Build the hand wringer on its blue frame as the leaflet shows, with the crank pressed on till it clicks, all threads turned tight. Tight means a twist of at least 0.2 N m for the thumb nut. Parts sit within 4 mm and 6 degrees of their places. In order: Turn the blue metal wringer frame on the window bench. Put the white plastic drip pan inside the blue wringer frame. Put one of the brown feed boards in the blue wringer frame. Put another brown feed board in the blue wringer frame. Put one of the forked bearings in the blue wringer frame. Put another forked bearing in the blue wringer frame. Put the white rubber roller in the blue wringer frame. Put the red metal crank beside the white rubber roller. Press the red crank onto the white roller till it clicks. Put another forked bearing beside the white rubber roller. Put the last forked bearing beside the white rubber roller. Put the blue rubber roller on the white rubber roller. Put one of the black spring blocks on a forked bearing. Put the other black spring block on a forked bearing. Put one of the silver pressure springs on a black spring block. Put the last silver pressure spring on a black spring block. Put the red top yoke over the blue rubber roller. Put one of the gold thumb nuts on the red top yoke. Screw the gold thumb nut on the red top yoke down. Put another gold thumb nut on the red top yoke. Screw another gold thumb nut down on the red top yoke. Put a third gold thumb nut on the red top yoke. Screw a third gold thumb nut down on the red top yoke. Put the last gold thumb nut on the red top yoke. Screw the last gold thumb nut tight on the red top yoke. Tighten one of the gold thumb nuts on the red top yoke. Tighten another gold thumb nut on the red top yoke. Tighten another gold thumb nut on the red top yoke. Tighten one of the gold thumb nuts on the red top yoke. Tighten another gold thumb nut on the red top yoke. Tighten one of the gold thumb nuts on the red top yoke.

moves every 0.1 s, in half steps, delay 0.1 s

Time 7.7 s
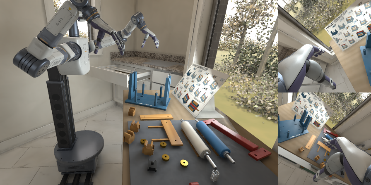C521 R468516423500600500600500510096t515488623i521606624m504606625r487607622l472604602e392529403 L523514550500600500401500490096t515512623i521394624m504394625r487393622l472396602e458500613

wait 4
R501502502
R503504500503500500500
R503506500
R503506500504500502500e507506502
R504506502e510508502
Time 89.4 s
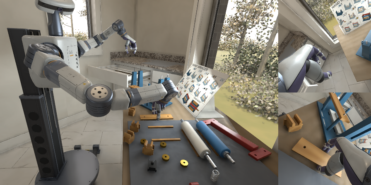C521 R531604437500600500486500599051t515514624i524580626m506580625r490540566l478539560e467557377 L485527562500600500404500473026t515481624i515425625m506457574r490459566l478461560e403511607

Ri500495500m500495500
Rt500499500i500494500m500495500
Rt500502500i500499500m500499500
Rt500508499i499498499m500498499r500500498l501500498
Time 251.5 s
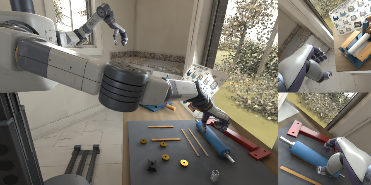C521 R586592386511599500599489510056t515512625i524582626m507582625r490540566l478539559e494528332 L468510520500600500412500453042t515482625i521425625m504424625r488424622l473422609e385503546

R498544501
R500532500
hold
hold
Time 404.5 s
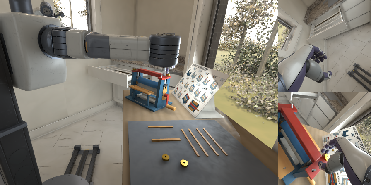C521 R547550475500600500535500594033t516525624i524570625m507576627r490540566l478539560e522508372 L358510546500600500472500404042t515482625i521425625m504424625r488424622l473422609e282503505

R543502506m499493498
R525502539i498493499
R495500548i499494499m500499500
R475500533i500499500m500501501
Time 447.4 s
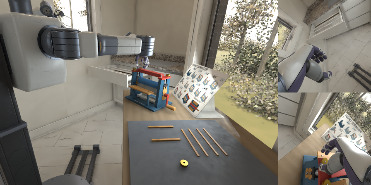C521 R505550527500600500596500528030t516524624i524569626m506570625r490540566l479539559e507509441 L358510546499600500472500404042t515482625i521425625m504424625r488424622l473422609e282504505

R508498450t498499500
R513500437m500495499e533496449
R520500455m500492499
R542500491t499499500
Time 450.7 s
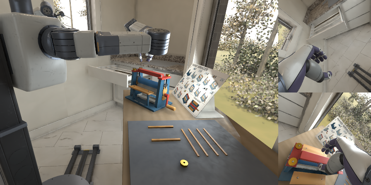C521 R514535495501600500587499550037t515521624i524573625m507573625r490540566l479539559e522504407 L359510546500600500472500404042t515482625i521425625m504424625r488424622l473422609e282504505

R525532386500472500500
R525532386501472502500
R525534386501472502500
R527534388498472501500
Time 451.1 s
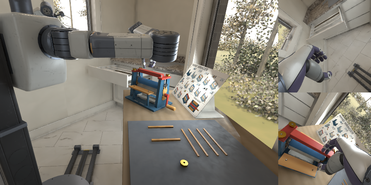C521 R518541474500600501576499565037t515521624i524573625m507573625r490540566l479539559e523507378 L358510546500600500472500404042t515482625i521425625m504424625r488424622l473422609e282504505

R527534388498472501500
R527532388500472500500
R527532388500472500500
R527532385500472500500
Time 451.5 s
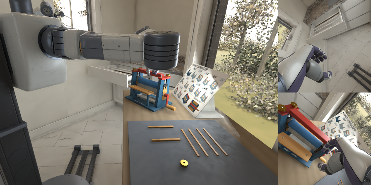C521 R523547453500600500563500578037t515521624i524573625m507573625r490540566l479539559e514507350 L358510546500600500472500404042t515482625i521425625m504424625r488424622l473422609e282504505

R527532385500472500500e417494377
R527534385500472500500
R527534388500472500500
R527534388500472500500
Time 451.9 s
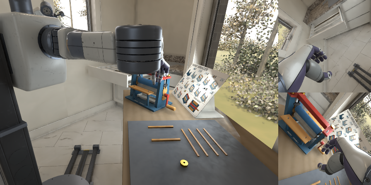C521 R528554431500600501548499588037t515521624i524573625m507573625r490540566l479539559e498505329 L358510546500600500472500404042t515482625i521425625m504424625r488424622l473422609e282504505

R527532388500472500500e419504432
R528532386500472500500e426512447
R528532386500470500500e436520457
R528534386497470500500e442524465
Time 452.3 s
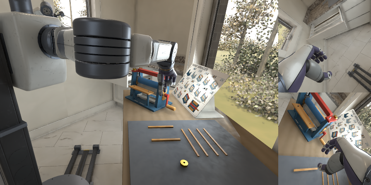C521 R533560409499600501531500595037t515521624i524573625m507573625r490540566l479539559e483507318 L358510546500600500472500404042t515482625i521425625m504424625r488424622l473422609e282504505

R528532386499470498500
R525534386499472498500
R528534386500472500500
R528534386500470500500
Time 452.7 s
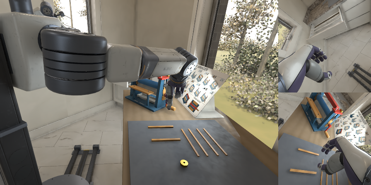C521 R538566388500600501513499599037t515521624i524573625m507573625r490540566l479539559e475512313 L358510546500600500472500404042t515482625i521425625m504424625r488424622l473422609e282504505

R527534388500470500500
R527534388499470498500
R527534388497472500500
R525544394497474500500
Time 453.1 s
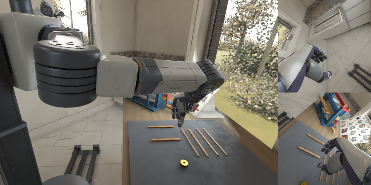C521 R543573366500600501494499600037t515521624i524573625m507573625r490540566l479539559e474516313 L358510546500600500472500404042t515482625i521425625m504424625r488424622l473422609e282504505

R523562406497476500500
R518576428499482498500
R512582454499488498500
R506566479
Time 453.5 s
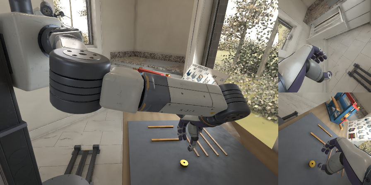C521 R546586352500600501482499598037t515521624i524573625m507573625r490540566l479539559e478520315 L359510546500600500472500404042t515482625i521425625m504424625r488424622l473422609e282504505

R502536493
hold
hold
R498500501
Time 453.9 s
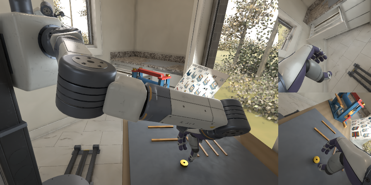C521 R547590351500600500481500598037t515521624i524573625m507573625r490540566l479539559e478522316 L358510546500600500472500404042t515482625i521425625m504424625r488424622l473422609e282504505

hold
R500508500500496500500
R499518498500490500500
R499532498500484500500
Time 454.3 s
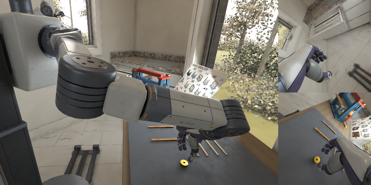C521 R546592351500600500478500598037t515521624i524573625m507573625r490540566l479539559e479522317 L358510546500600500472500404042t515482625i521425625m504424625r488424622l473422609e282504505

R497542500500482500500
R498544501500484500500
R499540498
R500528500
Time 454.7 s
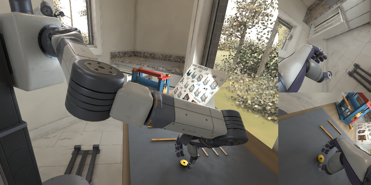C521 R546600351500600500469500595037t515521624i524573625m507573625r490540566l479539559e482525319 L359510546499600500472500404042t515482625i521425625m504424625r488424622l473422609e282504505

hold
hold
hold
Rt500506500i500496500m500495500
hold
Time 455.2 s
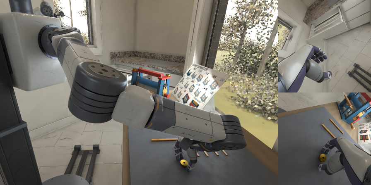C521 R546601351500600500469500595035t515522624i524572625m507572625r490540566l479539559e483526320 L358510546500600500472500404042t515482625i521425625m504424625r488424622l473422609e282504505

Ri500496500m500495500
Rt500504500i500496500m500495500
Rt500504500i500496500m500495500
Rt500504500i500496500m500495500
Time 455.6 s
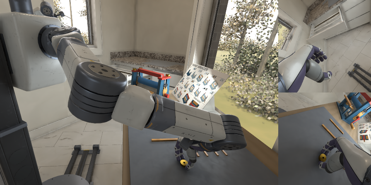C521 R546601351500600500469500595023t515528624i524566625m507566625r490540566l479539559e483526320 L358510546500600500472500404042t515482625i521425625m504424625r488424622l473422609e282504505

Rt499500500i500496500m500499500
Ri500496500
Ri500495500
Rt501506499i500499500m500497499
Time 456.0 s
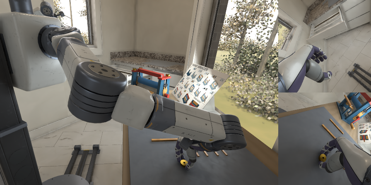C521 R546601351500600500469500595022t515527625i524563626m507565626r490540566l479539559e483526320 L358510546500600500472500404042t515482625i521425625m504424625r488424622l473422609e282504505

Rt502511497i499498499m499495498r500500497l500501498
Ri499499499l500500497
R500498500t501510497i499497498m500495498r500500497
R500488500i499495498m500494498r500500497l501500497
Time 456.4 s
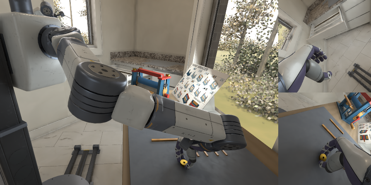C521 R546601351500600500469500595019t516530624i524564625m506564625r490540563l479539557e483526320 L358510546500600500472500404042t515482625i521425625m504424625r488424622l473422609e282504505

R500474500r500500497
R500460500t500509498r500500497l501501498
R500454500r500500497l500500498
R500456500
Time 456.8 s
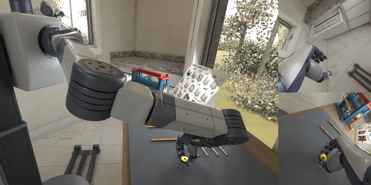C521 R546595351500600500469500595019t516529624i523563625m506564625r490540560l479540554e482523318 L358510546500600500472500404042t515482625i521425625m504424625r488424622l473422609e282504505

R500464500i500496499m500495498r500501497l500500498
R500478500t500511497m500494498l500501498
Rt500513497i499495499
Rt500514496i499494498m500493497r499501499l500501499
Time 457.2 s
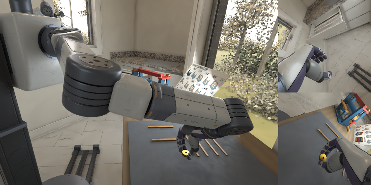C521 R546590351500600500469500595019t516530624i524563625m506564625r491541557l479540552e481522317 L358510546500600500472500404042t515482625i521425625m504424625r488424622l473422609e282504505

R500500500l500501499
Rr499501499
R499494508500504500500i499495499r500501499l500501500
R498486525500512500500
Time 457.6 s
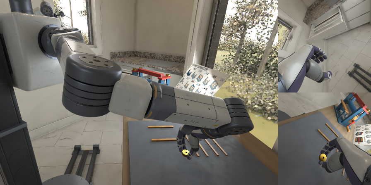C521 R546590351500600500470500595019t516530624i524563625m507564625r490542556l478541551e481521317 L358510546500600500472500404042t515482625i521425625m504424625r488424622l473422609e282504505

R495476548500524500500
R494468565500534500500
R494462578500540500500t499509498i499496499m499494498
R494460580500542500500
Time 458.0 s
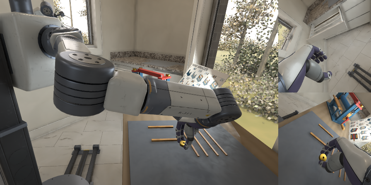C521 R545585362500600499489501599019t515530624i524563625m506564625r490543556l478542551e477520315 L358510546500600500472500404042t515482625i521425625m504424625r488424622l473422609e282504505

R493460583502542499500
R494460580502544499500
R494460580502544499500e492474494
R494460580502544499500e502472499
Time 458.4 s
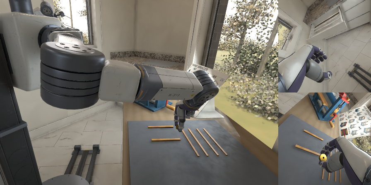C521 R544577377501600499517501599019t515529624i523563625m506564625r490543556l478542551e474515313 L358510546499600500472500404042t515482625i521425625m504424625r488424622l473422609e282504505

R495460582500542500500e508464501
R493460583500542500500e521454506
R492460582500544500500e526450512
R492460582502544499500e528458516
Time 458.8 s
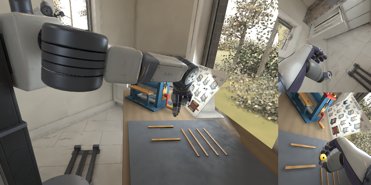C521 R543570393501600499543501590019t515529624i523563625m506564625r490543556l478542551e477507314 L359510546499600500472500404042t515482625i521425625m504424625r488424622l473422609e282504505

R492460582502544499500 Le499498498
R492462582500542500500t501512497i500495499m500493498r500501500
R493460583500544500500t501513496m500493497e556488537
R495462582500544500500t501514496i499494498m500492497e561508540
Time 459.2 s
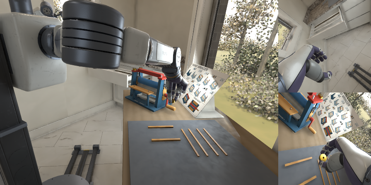C521 R542562408501600498566501575019t515530624i524563625m506564625r490543556l478542551e486501319 L358510546500600500472500404042t515482625i521425625m504424625r488424622l473422609e282503505

R495460582499544498500
R496458581499544498500
R495460582499544498500
R495460582500544500500
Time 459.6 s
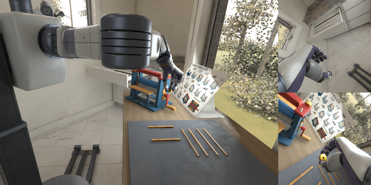C521 R541554423502600497584500554018t515530624i523563625m506564625r490543556l478542551e499503330 L358510546499600500472500404042t515482625i521425625m504424625r488424622l473422609e282503505

R493460583500544500500
R495460582500544500500
R494460580499544498500
R495460582499544498500
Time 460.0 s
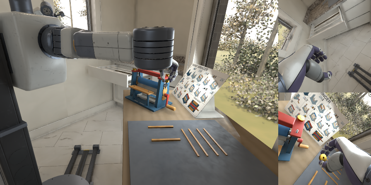C521 R540547439501600497596500527018t515530624i523563625m506564625r490543556l478542551e514506350 L359510546499600500472500404042t515482625i521425625m504424625r488424622l473422609e282503505

R495460582497542500500
R495460582497542500500
R494460580497542500500
R492462582497542500500e521488633 Le499500498
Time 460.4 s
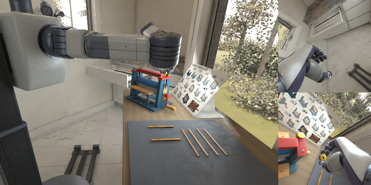C521 R539539454500600495600500500018t515530624i523563625m506564625r490543556l478542551e523508375 L359510546499600500472500404042t515482625i521425625m504424625r488424622l473422609e282503505

R493478573500538500500e509474612
R496510558499530498500e504482580
R498536535499520498500e499496550
R500550516t500509498i500497499m500494498
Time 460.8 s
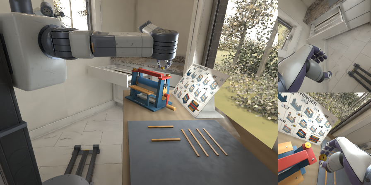C521 R538539466500600494598499479018t515530624i523563625m506564625r490543556l478542551e524505392 L358510546500600500472500404042t515482625i521425625m504424625r488424622l473422609e282503505

R501542504
hold
hold
hold
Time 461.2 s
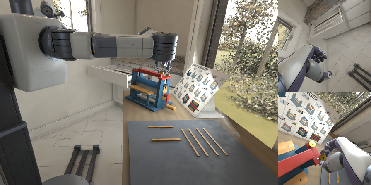C521 R538544466500600495598499478019t515529624i524563625m506564625r490543556l478542551e524506393 L359510546499600500472500404042t515482625i521425625m504424625r488424622l473422609e282504505

hold
hold
R503506500500500503500
R503510500
R503514500
